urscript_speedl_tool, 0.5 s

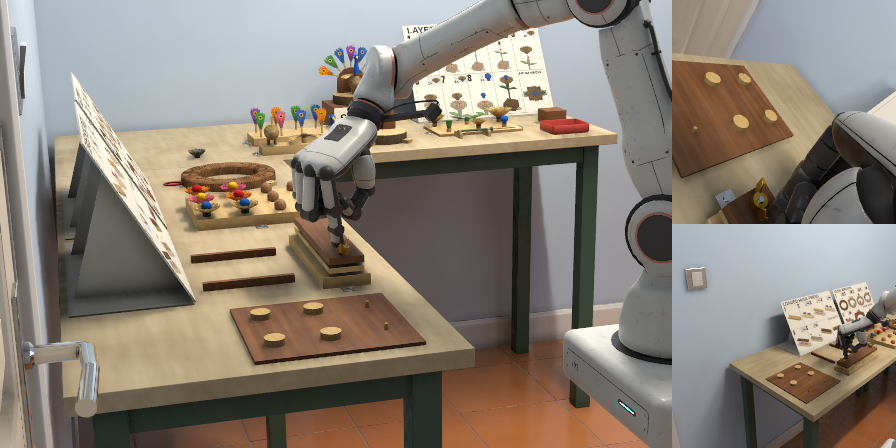R -12 494 1747, -5 100 -5, -71 -7 -70, 0, tips 30 62 114, 24 68 177, 9 62 106, -14 57 94, -32 55 85. Base. Camera 562, -1 26 97, 100 3 0

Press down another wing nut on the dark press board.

speedl(in_tool([0.014, -0.019, 0.000, 0.00, 0.00, 0.00]), a=5)
rq_move(255)
set_thumb([0.000, 0.000, 0.000])
set_index([0.001, -0.003, -0.001])
set_middle([0.000, 0.000, 0.000])
set_ring([0.000, 0.000, 0.000])
set_little([0.000, 0.000, 0.000])
set_base([0.000, 0.000, 0.000])
